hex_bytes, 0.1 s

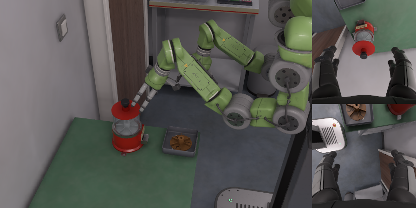R 159 1018 1336, -20 97 -11, -93 -16 33, 126, tips 18 -74 147, 18 74 147, -18 74 147, -18 -74 147. L -44 916 1130, -38 91 19, -44 0 -90, 126, tips 19 74 147, 18 -74 147, -18 -74 147, -18 74 147. Base. Camera 1212, -1 65 76, 100 1 0

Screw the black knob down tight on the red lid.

done
